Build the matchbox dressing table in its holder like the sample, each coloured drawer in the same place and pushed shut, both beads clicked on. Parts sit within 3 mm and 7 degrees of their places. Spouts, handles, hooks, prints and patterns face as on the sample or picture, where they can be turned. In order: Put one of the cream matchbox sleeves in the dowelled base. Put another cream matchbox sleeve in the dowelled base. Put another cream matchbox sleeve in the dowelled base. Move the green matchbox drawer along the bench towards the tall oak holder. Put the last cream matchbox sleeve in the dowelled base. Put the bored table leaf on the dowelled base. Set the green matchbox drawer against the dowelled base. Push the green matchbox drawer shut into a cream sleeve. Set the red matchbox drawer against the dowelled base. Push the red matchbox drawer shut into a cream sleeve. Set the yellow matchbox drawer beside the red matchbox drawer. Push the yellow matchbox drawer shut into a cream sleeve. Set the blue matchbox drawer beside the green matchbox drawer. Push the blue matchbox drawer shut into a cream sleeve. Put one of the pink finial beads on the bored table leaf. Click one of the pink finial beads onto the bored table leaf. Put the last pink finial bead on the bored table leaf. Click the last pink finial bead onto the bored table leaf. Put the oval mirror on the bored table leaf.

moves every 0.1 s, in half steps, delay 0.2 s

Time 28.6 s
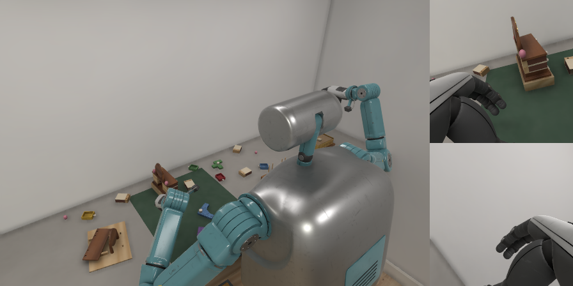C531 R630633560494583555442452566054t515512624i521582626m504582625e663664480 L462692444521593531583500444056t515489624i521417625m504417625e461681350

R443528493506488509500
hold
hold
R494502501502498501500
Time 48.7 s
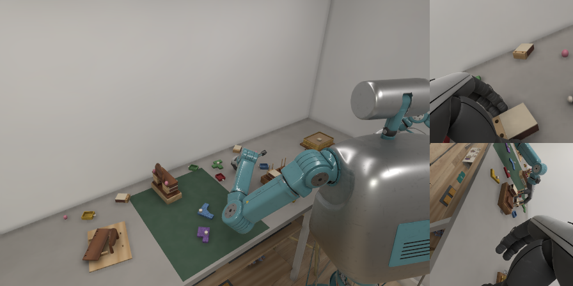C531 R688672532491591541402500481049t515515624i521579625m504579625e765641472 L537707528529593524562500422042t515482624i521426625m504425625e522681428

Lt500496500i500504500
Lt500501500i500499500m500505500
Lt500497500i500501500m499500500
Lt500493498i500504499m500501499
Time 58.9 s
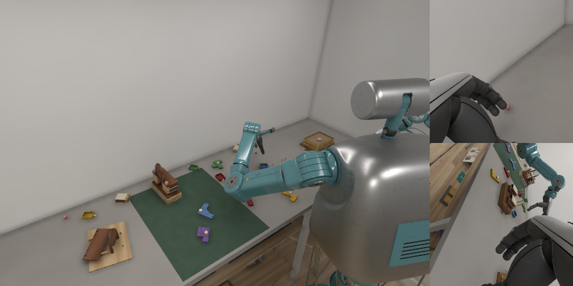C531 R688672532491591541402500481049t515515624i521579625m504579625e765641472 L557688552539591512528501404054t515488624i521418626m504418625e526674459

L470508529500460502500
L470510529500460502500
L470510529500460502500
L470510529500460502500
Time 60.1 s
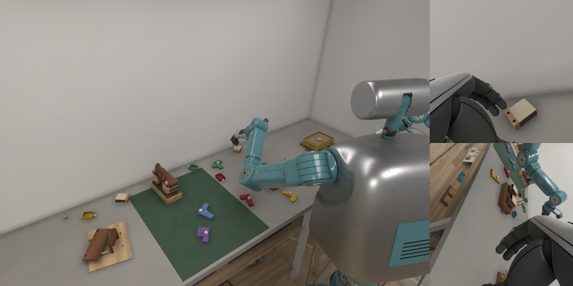C531 R688672532492591541402500481049t515515624i521579625m504579625e765641472 L539693571517593534590500455054t515488624i521418626m504418625e540674475

L495500507
hold
L500500500500500500500
hold
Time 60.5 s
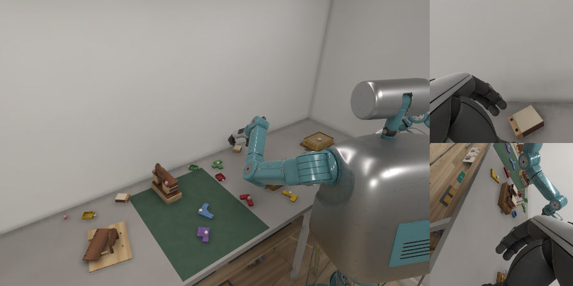C531 R688672532491591541402500481049t515515624i521579625m504579625e765641472 L536694573512593536595501468054t515488624i521418626m504418625e544672479

hold
L492514513
L485526528500500498500
L484534534
L487534528
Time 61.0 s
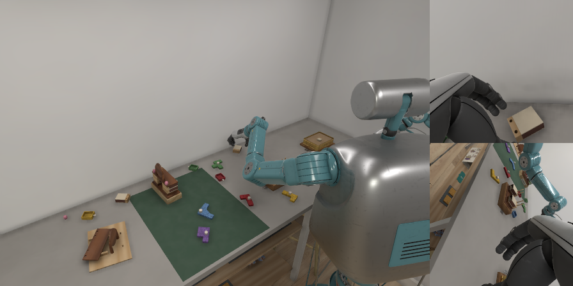C531 R688672532491591541402500481049t515515624i521579625m504579625e765640472 L535696575512593536595500468054t515488624i521418626m504418625e544672479

L491534519500500500500
L494530509
L497528504
L498526500
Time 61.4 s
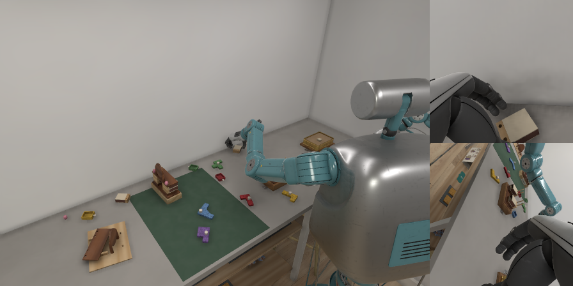C531 R688672532492591541402500481049t515515624i521579625m504579625e765641472 L533703580513593536595499468054t515488624i521418626m504418625e547670482

L500516500
hold
hold
Lt500494500i500505500m500505500
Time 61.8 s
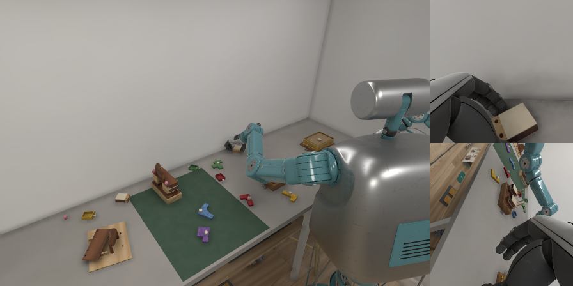C531 R688672532491591541402500481049t515515624i521579625m504579625e765640472 L532707580512593536595500468054t515488624i521418626m504418625e547671482

hold
Li500505500
Lt500496500i500506500m500505500
Lt500496500i500506500m500505500
Li500506500
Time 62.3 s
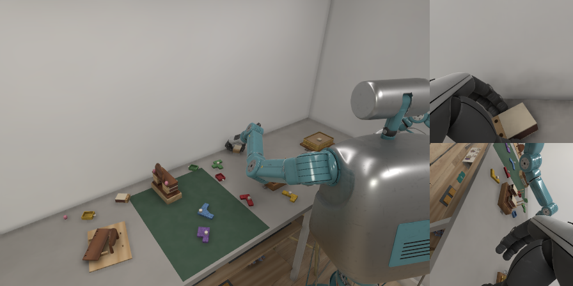C531 R688672532491591541402500481049t515515624i521579625m504579625e765641472 L533707581512593536595500468045t516483624i521423626m504422625e548671482

Lt499496500i500506500m500505500
Lt499501500i500501500m500504500
Lm500504501
Lm500504500
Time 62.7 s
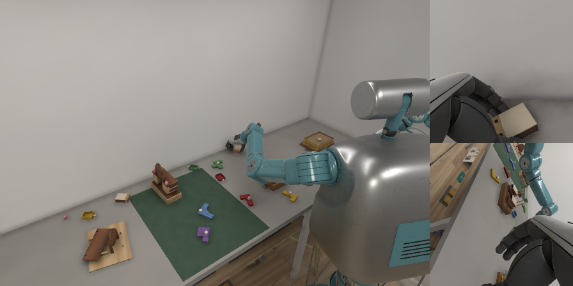C531 R688672532491591541402500481049t515515624i521579625m504579625e765641472 L533707580512593536595500468037t515480625i521429626m504427625e548671482

Lm500505500
Lt500498500i500502500m500501500
Lt501494499i500504499
Lt501489498i499507498m500501499
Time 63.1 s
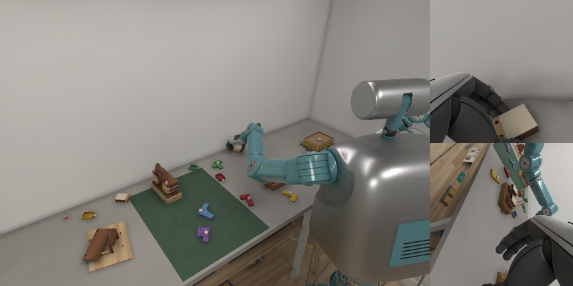C531 R688672532491591541402500481049t515515624i521579625m504579625e765641472 L533707580512593536595500468037t515482625i521429626m504430625e548671482

Lm500502499
Lm500503499
Lt500495500i500504500m500502500
Lt500494500
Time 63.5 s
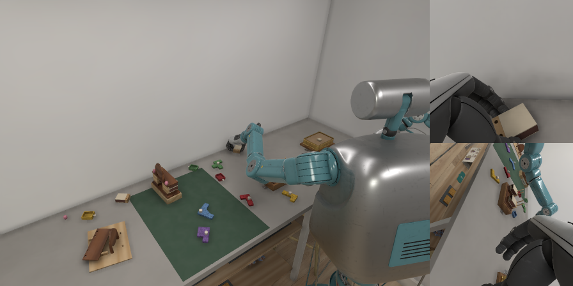C531 R688672532491591541402500481049t515515624i521579625m504579625e765641472 L533707581512593536595500468034t515480624i521431625m504430625e548671482

hold
L500500500t500493499i500505499
L500486500t500492498m500503499
L500472498t500493499
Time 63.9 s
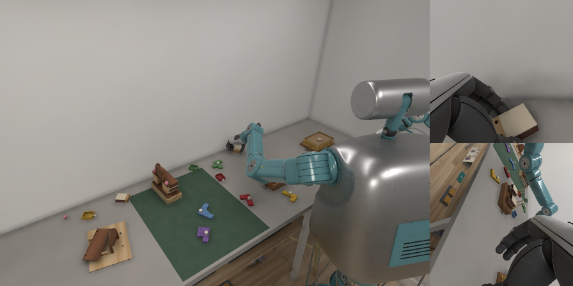C531 R688672532491591541402500481049t515515624i521579625m504579625e765641472 L533707580512593536595500468035t515480625i521431626m504430625e548671482

L505456485500508500500t500494499i500504499m500502499
L510450465500516500500e463508471
L516450446500526500500
L521450431500534500500t500492499
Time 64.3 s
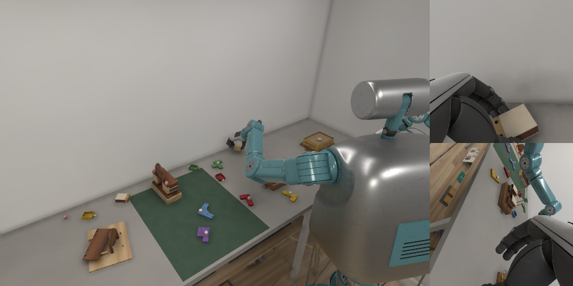C531 R688672532491591541402500480049t515515624i521579625m504579625e765640472 L534699577514593535593500463035t515480624i521431626m504430625e544672479

L524450423498540500500i500505499m500503500
L525448419498542500500t501491499
L526450421498540500500
L526452425500540500500
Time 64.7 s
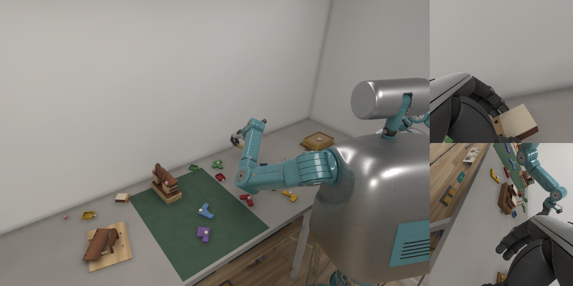C531 R688672532491591541402499480049t515515624i521579625m504579625e765640472 L539689562522593530580500440035t514480624i522431626m504430625e533675467

L526458432500540500500e454490453
L525464437498540500500
L524472443498540498500
L526476448498542498500
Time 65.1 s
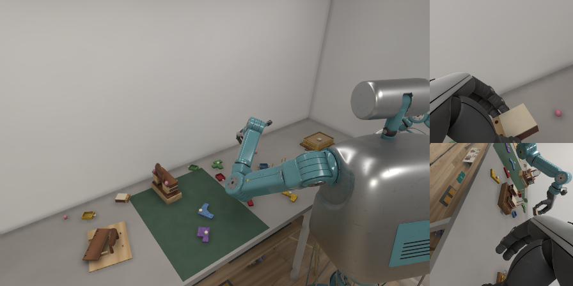C531 R688672532491591541402499480049t515515624i521579625m504579625e765641472 L544681548528593524563501422034t515480625i522431626m504430626e526674459

L527482452500542500500
L526488458500540500500
L525494462498540500500t501493499
L524496466498540500500t501494499i499504499m500502499
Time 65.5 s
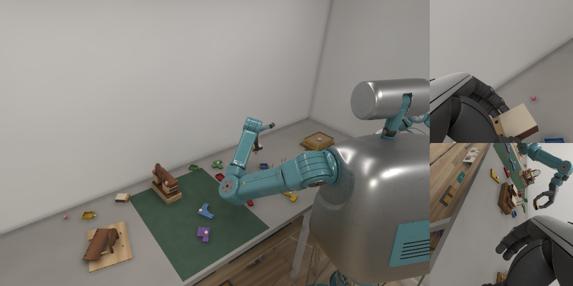C531 R688672532491591541402500480049t515515624i521579625m504579625e765641472 L550676536534593513534501406034t515480625i522431626m504430626e519672450

L526498468500540498500
L526500468500538498500t500494499
L526500468500538500500i500504499
L526500470500540500500
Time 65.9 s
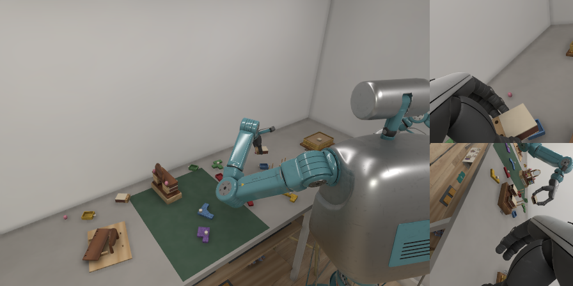C531 R688672532491591541402500481049t515515624i521579625m504579625e765641472 L555676530537593504510500401035t515480625i521431625m504430625e517671447

L528500470498540500500
L528500468498540500500
L528500468500540500500
L526500470500540500500
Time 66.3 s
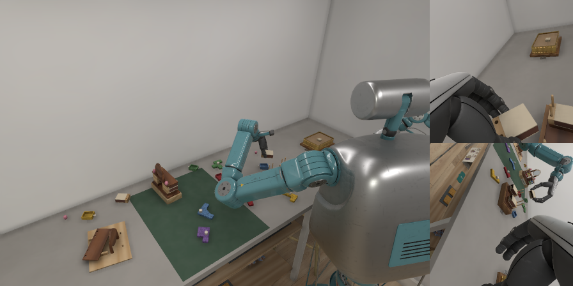C531 R688672532491591541402500481049t515515624i521579625m504579625e765641472 L560675523536593493482500402035t515480625i521431625m504430625e516670446

L523500474500538500500
L523500476500538500500
L522500478500540500500
L518500481498540500500
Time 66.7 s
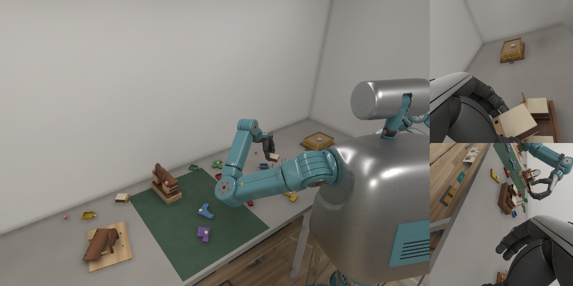C531 R688672532491591541402500481049t515515624i521579625m504579625e765641472 L565675516533593484455500411035t515480625i521431625m504430625e516670447

L512500488498538500500
L509500494500538500500
L505502497500534500500
L502506500500530500500
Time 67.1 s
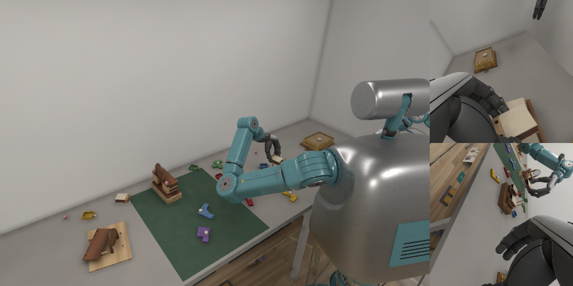C531 R688672532492591541402500481049t515515624i521579625m504579625e765641472 L569676513526593474429500429035t515480625i521431625m504430625e518669453

L502516500500520500500
L500524500500510500500
L500518500500504500500
hold
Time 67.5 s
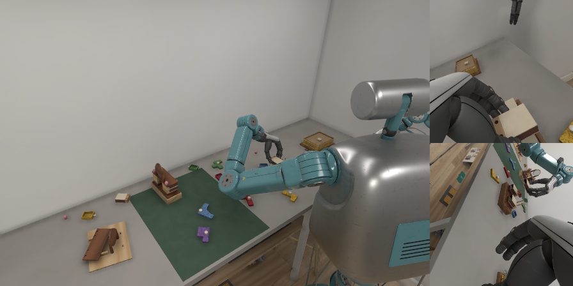C531 R688672532491591541402500481049t515515624i521579625m504579625e765641472 L569678512522593471419500441035t515480625i521431625m504430625e519669456

hold
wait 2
L496504501
L496508501498498502500
L496510501
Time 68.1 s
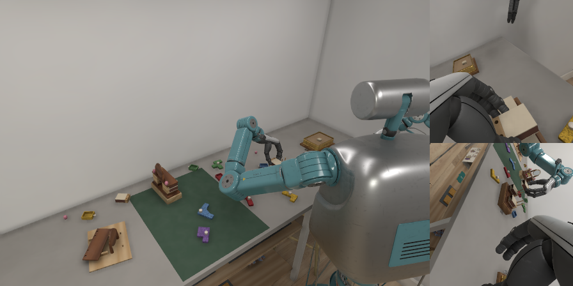C531 R688672532491591541402500481049t515515624i521579625m504579625e765641472 L569679512522593470419500442035t515480625i521431625m504430625e520670456

L498508500
L500508500
L500506500
L500506500
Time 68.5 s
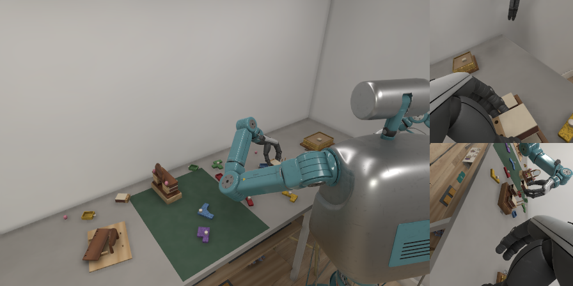C531 R688672532491591541402500481049t515515624i521579625m504579625e765641472 L568681513521593469419499441035t515480625i521431625m504430625e520670455

L500506500
hold
L500502500
hold
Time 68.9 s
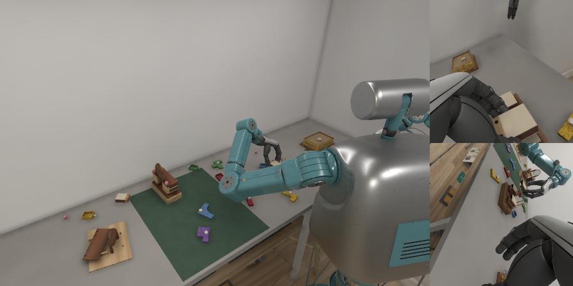C531 R688672532491591541402500481049t515515624i521579625m504579625e765641472 L568682513521593470419499441035t515480625i521431625m504430625e520671454

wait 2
L500512500
L500524500
L500528500
L500526500502498500500
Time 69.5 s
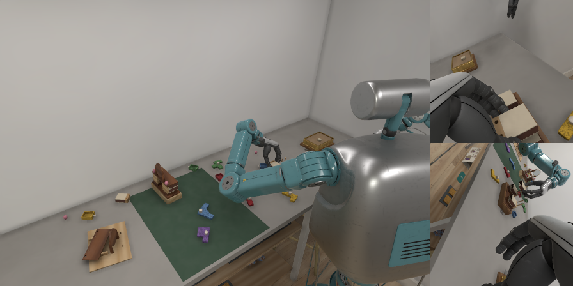C531 R688672532491591541402500481049t515515624i521579625m504579625e765641472 L568684513521593470419499441035t515480625i521431625m504430625e520671454

L500522500
L500516500
L500508500
L500504500
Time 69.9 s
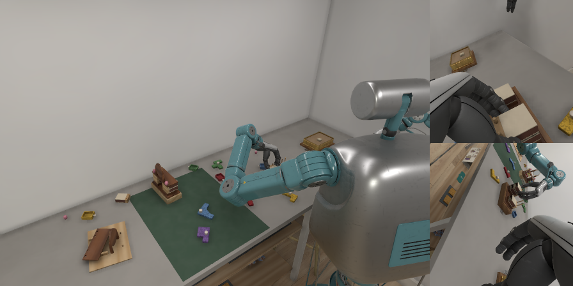C531 R688672532491591541402500481049t515515624i521579625m504579625e765641472 L568689513521593471420500440035t515480625i521431625m504430625e520673452

hold
hold
Lt500495499i500503500m500501500
Lt500498500i500501500
Lt500501500i500499500m500499500
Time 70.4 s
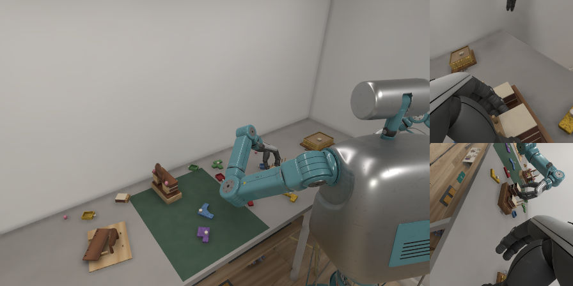C531 R688672532491591541402500481049t515515624i521579625m504579625e765641472 L568690513521593471420500440035t515480625i521431625m504430625e520673451

Lt500502500i500499500m500499500
Lt500502500i500498500m500498500
Lt500502500i500497500m500497500
Lt500505500i500493500m500493500
